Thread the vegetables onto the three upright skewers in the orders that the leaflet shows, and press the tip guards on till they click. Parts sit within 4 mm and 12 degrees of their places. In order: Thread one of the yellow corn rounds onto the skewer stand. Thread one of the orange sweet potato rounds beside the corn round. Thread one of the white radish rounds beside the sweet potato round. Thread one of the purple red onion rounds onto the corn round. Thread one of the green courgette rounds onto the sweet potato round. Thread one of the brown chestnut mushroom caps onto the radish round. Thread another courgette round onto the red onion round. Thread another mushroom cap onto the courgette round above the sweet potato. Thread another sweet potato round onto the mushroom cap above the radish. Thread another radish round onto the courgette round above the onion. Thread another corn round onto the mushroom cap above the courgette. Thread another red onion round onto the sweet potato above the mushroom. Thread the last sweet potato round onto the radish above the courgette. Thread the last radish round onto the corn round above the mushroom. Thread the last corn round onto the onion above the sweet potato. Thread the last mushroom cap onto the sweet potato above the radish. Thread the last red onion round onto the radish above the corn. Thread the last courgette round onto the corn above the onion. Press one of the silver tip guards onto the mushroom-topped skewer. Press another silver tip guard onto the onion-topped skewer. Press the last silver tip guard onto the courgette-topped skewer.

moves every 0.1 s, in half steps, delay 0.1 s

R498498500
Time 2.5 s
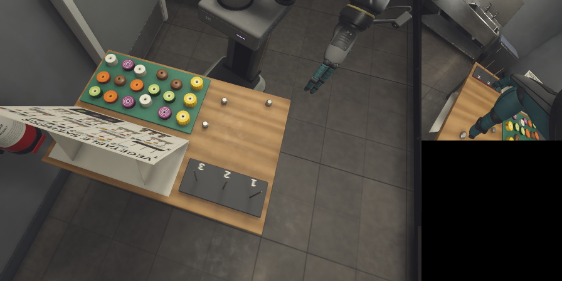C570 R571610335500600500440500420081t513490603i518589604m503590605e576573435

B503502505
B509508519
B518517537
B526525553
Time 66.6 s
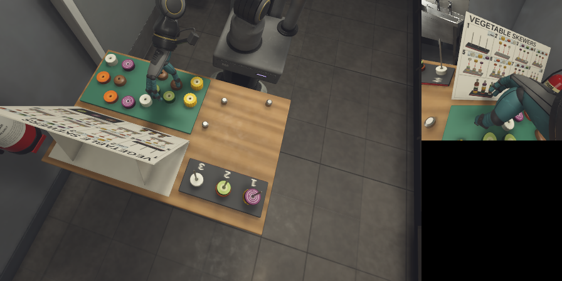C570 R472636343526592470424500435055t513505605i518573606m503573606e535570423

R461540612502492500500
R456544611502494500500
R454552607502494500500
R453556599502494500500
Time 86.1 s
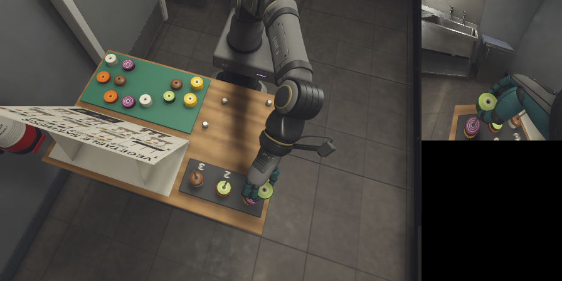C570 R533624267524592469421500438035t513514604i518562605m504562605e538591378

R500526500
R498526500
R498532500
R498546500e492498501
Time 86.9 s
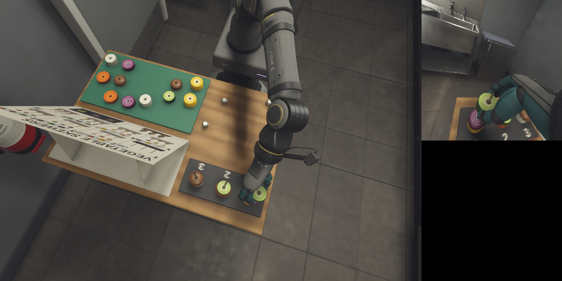C570 R534640267524592469421500438035t513514604i518562605m504562605e538591378

R498562502
R500546500
R498532500t501511498i499494499m500496499
R498518500t500504500i500498500m500499500
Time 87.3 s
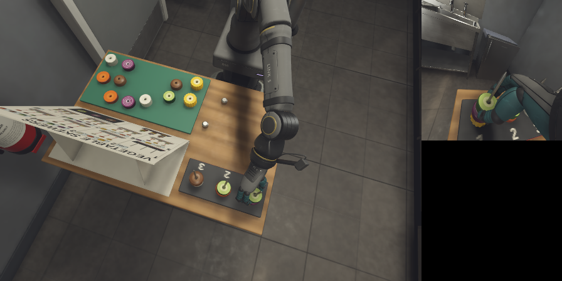C570 R534652267524592469421500438035t513514604i518562605m504562605e539592377

R498508500t500499500i500501500m500501500
Rt500499500m500501500
Rt500499500i500502500m500502500
Rt500498500i500502500m500502500
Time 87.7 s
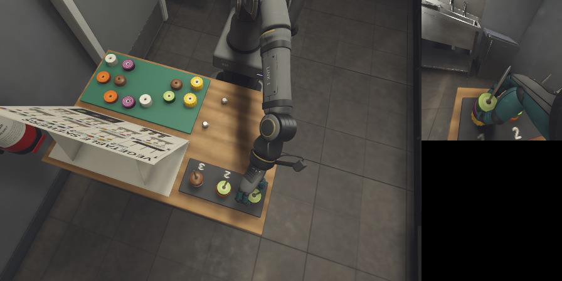C570 R534653267524592469421500438040t513512605i518564605m503564606e539593376

Rt500495500i500506500m500507500
Rt500493500i500508500m500509500
Rt500496500
R498496502
R496478504
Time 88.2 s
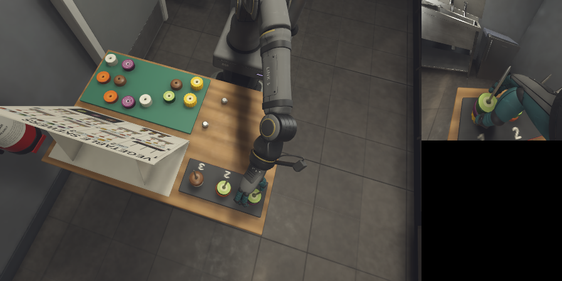C570 R534653267524592469421500438053t513506605i518571605m503572606e539593376

R497458510
R504440538
R509434567t500499500i500501500
R497436593
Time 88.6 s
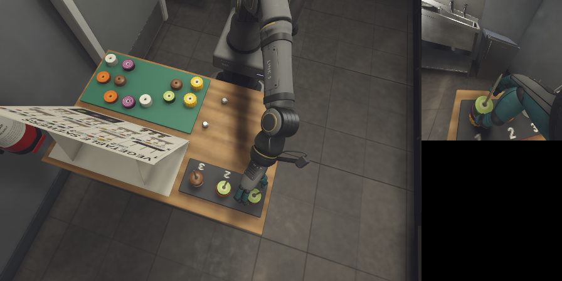C570 R534648269524592469421500438054t513506605i518572605m503573606e539590379

R472446601500498500500
R439460598
R416468590502498500500
R403474580
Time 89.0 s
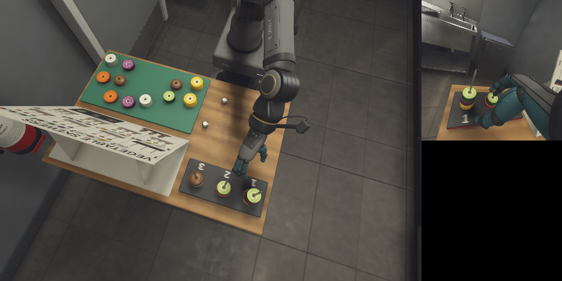C570 R530637286524592468422499438056t513505605i518573605m503573606e538577396

R396478572
R392480569502498500500
R388482567
R388482565
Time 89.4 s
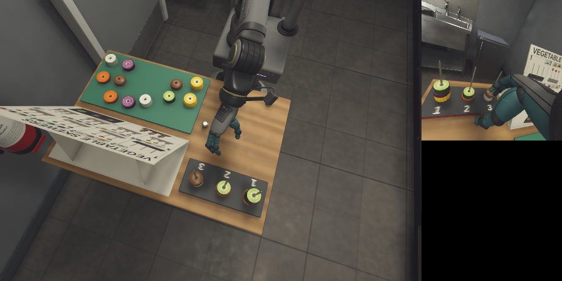C570 R513633300525592469422500437056t513505605i518573605m503573606e534572408

R388486565
R390490567500498500500
R390494569
R392496571
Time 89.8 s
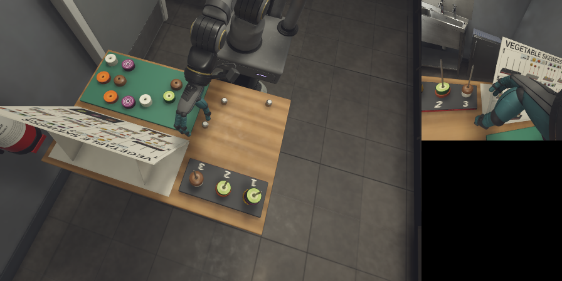C570 R493631312525592470423500437056t513505605i518573605m503573606e532571414

R392500573502498500500
R397506574
R397510576
R401516580500498502500
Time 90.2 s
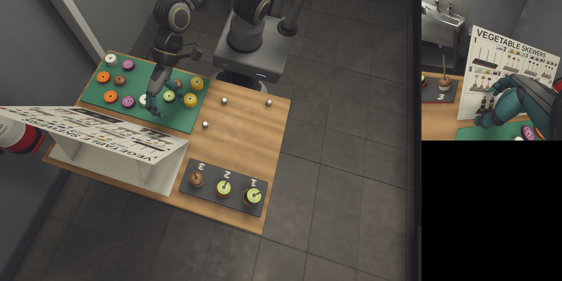C570 R476630324526592470423500436056t513505605i518573605m503573606e530571416

R401520582
R406526583500498500500
R408530585500498500500
R410534585
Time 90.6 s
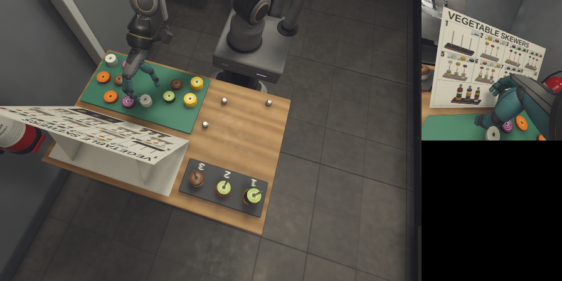C570 R458633338525592470424500435056t513505605i518573605m503573606e524572416

R412538585
R411542581500498500500
R411546581
R413552577
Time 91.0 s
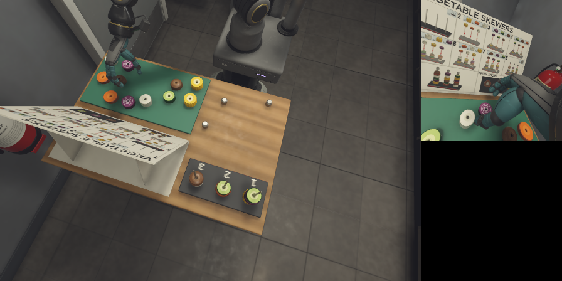C570 R440640356526592470425500434056t513505605i518573605m503573606e515575416

R417556572
R426556563
R437550552
R455538534500498500500
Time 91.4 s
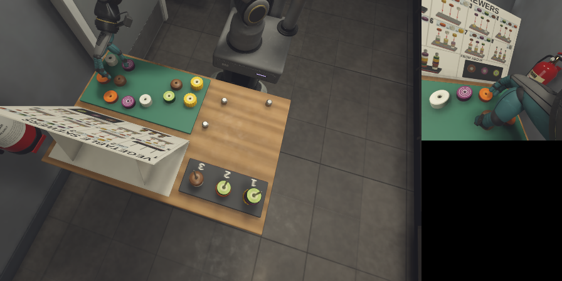C570 R425650369526592471425500434056t513505605i518573605m503573606e503582417

R470526521
R487514509
hold
R500500500
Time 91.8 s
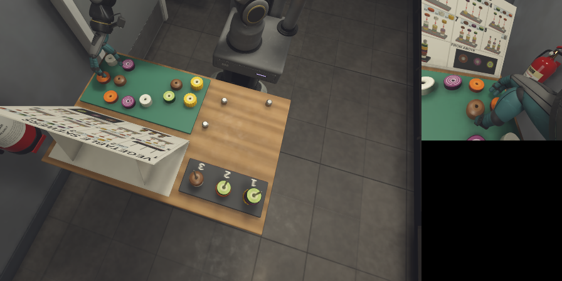C570 R419656374527592471426500433056t513505605i518573605m503573606e496586417

hold
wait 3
R502500496
hold
hold
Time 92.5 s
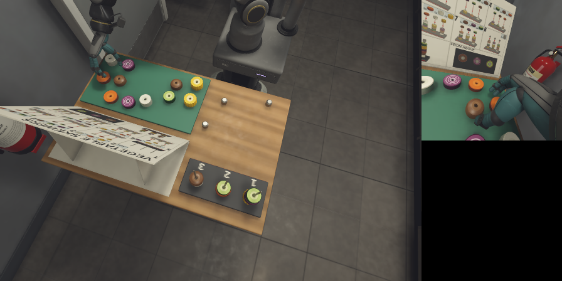C570 R419656374527592471426500433056t513505605i518573605m503573606e496586417

hold
R507512493
R513524485
R516536482
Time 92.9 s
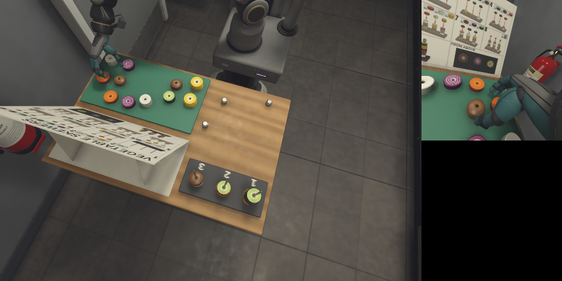C570 R419657374527592471426500433056t513505605i518573605m503573606e496586417

R513540485t500502500i500496500m500497500
R507540491t500505500i500494500m500495500
R504534496m500495499
R500520498t500504500i500495500m500495499
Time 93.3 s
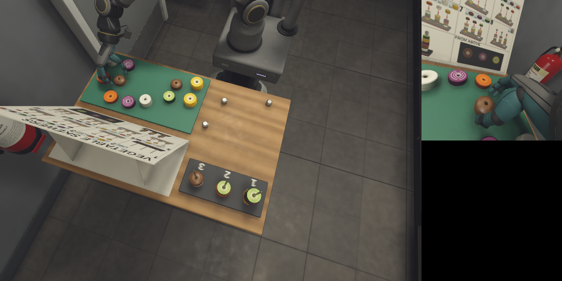C570 R421664371527592471426500433049t513508605i518569605m503570606e496587417

Rt500504500i500495500m500495500
Rt500504500i500495500m500495500
Rt500504500i500495500m500495500
Rt500499500i500501500m500495500
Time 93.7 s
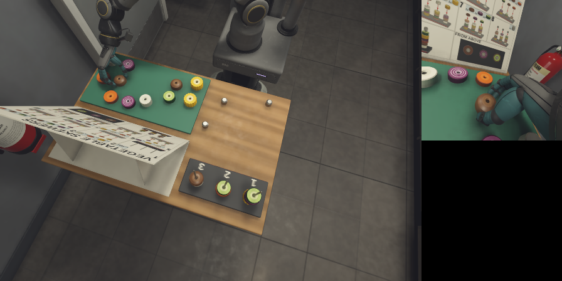C570 R421666371527592471426500433040t513511605i518564605m503564605e495588416

Rt500503500i500499500m500499500
Rt500509499i500496499
Rt501515498i500492499m500498499
Rt501514498i500492499m500496499
R502496500t501514498i500490499m500493499
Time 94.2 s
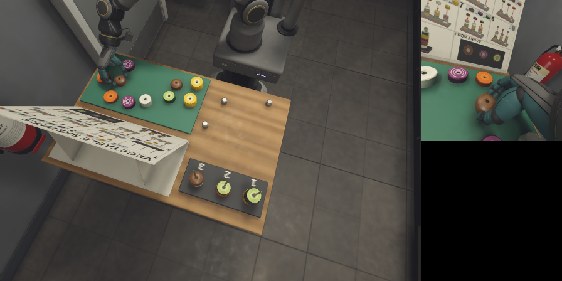C570 R421666371527592471426500433038t513513605i518563605m503564605e495588416

R502478498i499490498m500493498
R505454493
R520430476500502502500t501515497
R540416458
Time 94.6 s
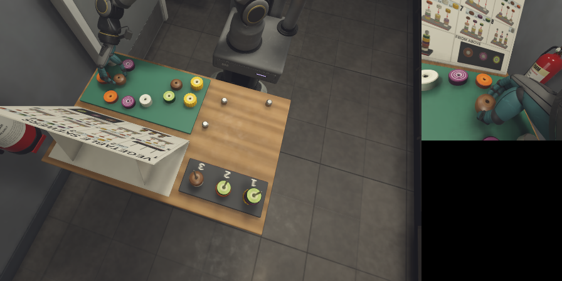C570 R422662371527592471426500433036t513513605i517562605m503562605e496587416

R562420436500504500500
R575430422
R582442414500504498500
R586448409
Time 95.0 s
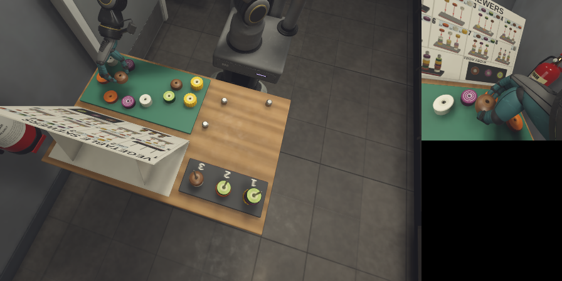C570 R431649361525592470424500435036t513513604i517562605m503562605e507579415

R586454409500504500500
R586458409
R586460409500504500500
R588462409
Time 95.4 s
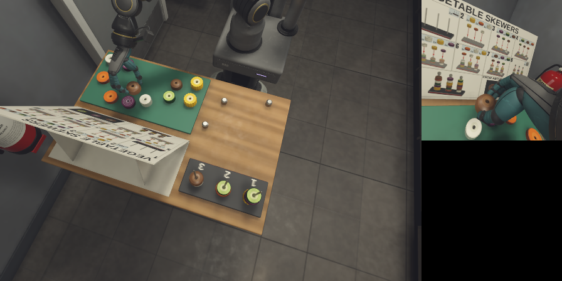C570 R446640345525592470423500436036t513513604i517562605m503562605e518574414

R588462407500504500500
R588462407
R588464407500504500500
R588466407t500515498
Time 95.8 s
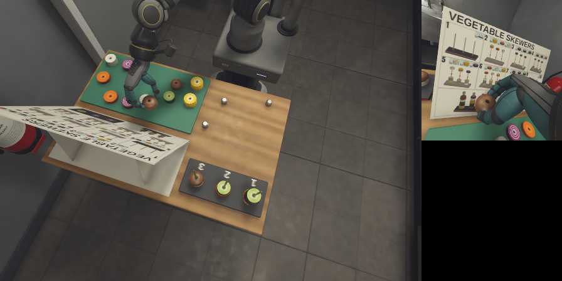C570 R462633328524592469422500438036t513513604i517562605m503562605e525572413

R590470407500504498500
R590472407500504498500
R590474407
R589478405500504500500
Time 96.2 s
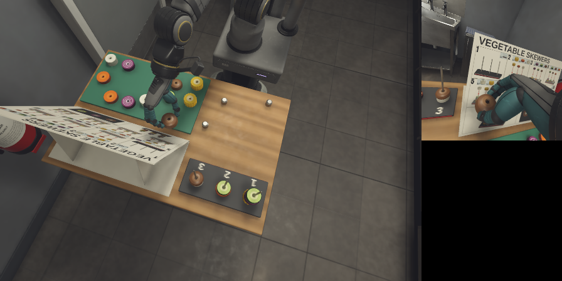C570 R476628313524592469421500439036t512513605i517561605m503562605e528573408

R589482405498504500500
R589486405498504500500
R589490405498504500500
R590492407500504500500
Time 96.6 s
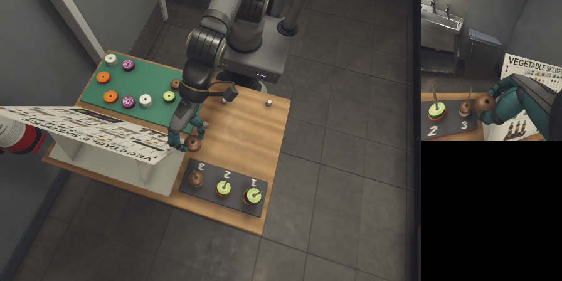C570 R494624294523592469419500441036t512513605i517561605m503562605e531576399

R582498416
R570500429498502500500
R547502449498502500500
R531502465
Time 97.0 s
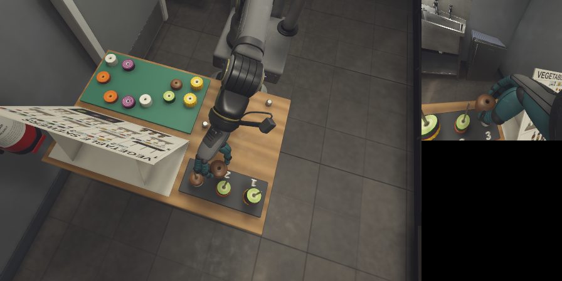C570 R509623278522592468418500443036t512513605i517561605m503562605e535583387

R514500483
R505500493
hold
hold
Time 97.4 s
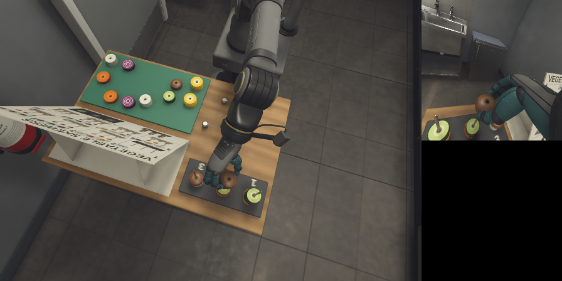C570 R513624274522592468417500444036t512513605i517561605m503562605e536586383

hold
hold
hold
R496498502
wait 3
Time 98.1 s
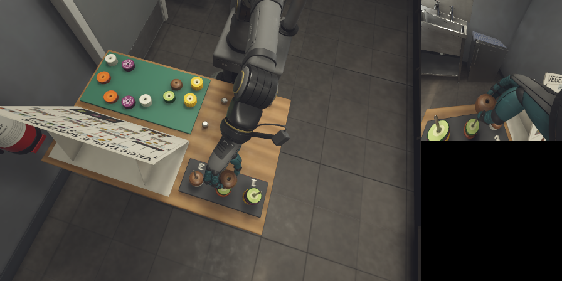C570 R513623274522592468417500443036t512513605i517561605m503562605e536586383

R498508500
R498518500
R498526500
R498526500
R498528500
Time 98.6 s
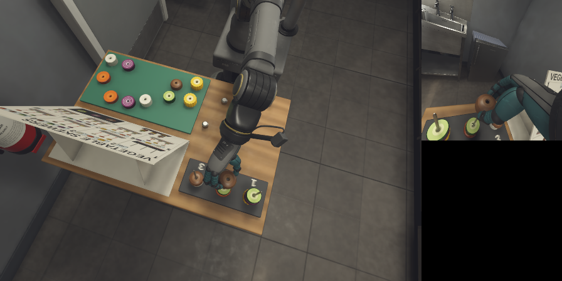C570 R513626274522592468418500443036t512513605i517561605m503562605e536586383

R498536500
R500552500
R498570500
R498584500
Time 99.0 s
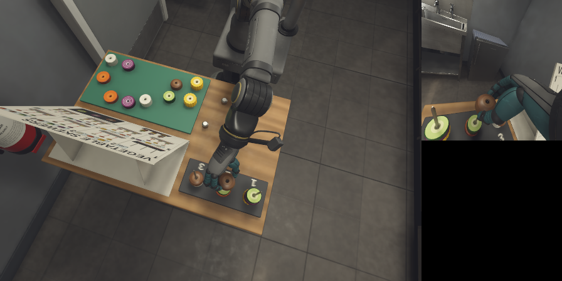C570 R513631274522592468418500443036t512513605i517561605m503562605e536586383

R498588500
R500580500
R498564502
R498548502
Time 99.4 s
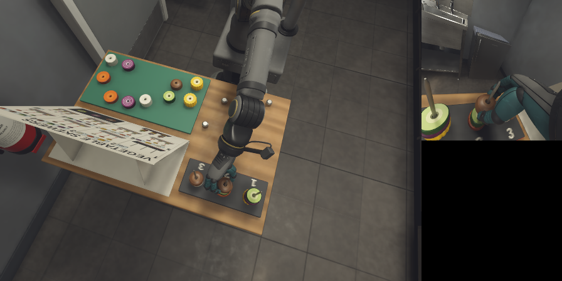C570 R513648274522592468418500443036t512513605i517561605m503562605e537588381

R498532500t501512498i500494499m500497499
R498520500t500504500i500498500m500499500
R498510500t500499500i500501500m500501500
Rt500499500i500501500m500501500
